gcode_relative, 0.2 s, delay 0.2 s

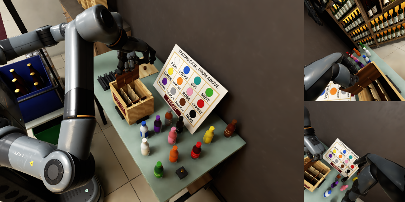R 559 -236 472, 0 0 -100, 100 0 0, 96, tips 17 -13 122, 29 106 123, 6 107 125, -13 40 67. L 616 -41 287, 0 -5 -100, -2 100 -5, 0, tips 17 -39 123, 24 -54 125, 6 -53 124, -13 -42 57. Base. Camera 314 -704 911, 35 53 -77, 83 -56 -1

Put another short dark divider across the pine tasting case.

T2 G91 G1 X0.0 Y0.3 Z-9.0 A0.0 B0.0 C0.0 S0.4
